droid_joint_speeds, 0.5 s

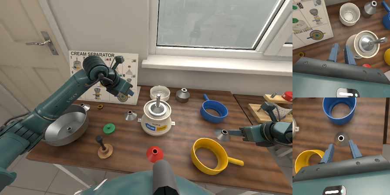R joints 58 87 -80 124 -122 43 33, 427 -341 91, 53 15 -83, 28 -96 0, 46. L joints 47 36 -39 114 -130 88 20, 519 137 185, 49 -29 -82, -52 -86 -1, 21. Torso joints 337. Base. Camera 112 10 532, 73 9 -67, 12 -99 0

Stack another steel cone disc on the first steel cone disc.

[0.00, 0.00, 0.00, 0.00, 0.00, 0.00, 0.00, 0.58, -0.45, 0.19, -0.04, 0.11, -0.30, -0.34, 0.14, 0.58, 0.000, 0.000, 0.000, 0.000]
